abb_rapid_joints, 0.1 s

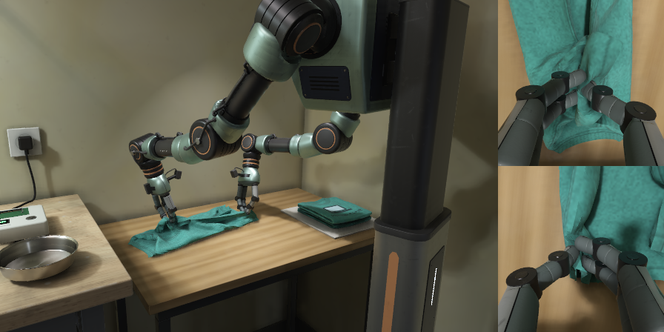R joints 22 -3 63 19 -95 8, 484 -121 41, -19 37 -91, 97 -7 -23, 0, tips 0 -10 146, 12 2 146, -12 4 146. L joints 37 -4 46 11 -90 -9, 564 144 68, -14 -24 -96, -97 21 9, 0, tips 0 8 145, 12 -3 147, -12 -5 145. Torso joints 813. Base. Camera -364 858 520, 63 -74 -24, -76 -65 1
T_ROB_R: MoveAbsJ [21.5,-3.4,62.8,19.1,-95.1,8.0], vmax, fine, tool0;
T_ROB_R: g_MoveTo 0.0;
T_ROB_R: Set_thumb [0.0,-9.5,146.3];
T_ROB_R: Set_index [11.5,2.0,146.2];
T_ROB_R: Set_middle [-11.5,4.3,146.2];
T_ROB_L: MoveAbsJ [36.6,-3.9,46.3,10.8,-90.4,-9.4], vmax, fine, tool0;
T_ROB_L: g_MoveTo 0.0;
T_ROB_L: Set_thumb [0.0,8.0,145.1];
T_ROB_L: Set_index [11.5,-2.7,147.4];
T_ROB_L: Set_middle [-11.5,-4.7,145.3];
Set_torso [813.3];
Set_base [0.0,0.0,0.0];

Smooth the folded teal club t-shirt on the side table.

T_ROB_R: MoveAbsJ [23.7,-3.3,58.3,19.4,-94.3,7.8], vmax, fine, tool0;
T_ROB_R: Set_thumb [0.0,21.5,126.6];
T_ROB_R: Set_index [11.5,-19.6,133.3];
T_ROB_R: Set_middle [-11.5,-17.6,133.5];
T_ROB_L: MoveAbsJ [40.4,-4.4,36.9,9.1,-85.3,-11.0], vmax, fine, tool0;
T_ROB_L: Set_thumb [0.0,-20.5,127.2];
T_ROB_L: Set_index [11.5,21.8,132.9];
T_ROB_L: Set_middle [-11.5,14.3,134.7];
Set_base [0.0,0.1,0.0];
